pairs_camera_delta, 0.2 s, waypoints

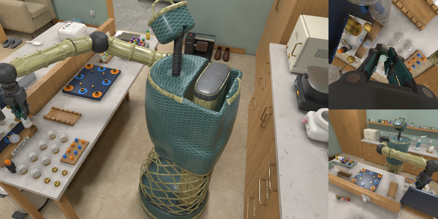R -676 19 1093, -11 72 69, 99 4 12, 18. Base. Camera 1015, 2 -71 -70

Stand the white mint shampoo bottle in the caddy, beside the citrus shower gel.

position x=+31 y=-70 z=-13 rotation rx=+0.4 ry=+0.5 rz=-0.3 grip=-8 | base forward=+0 left=+0 turn_left=+0.0
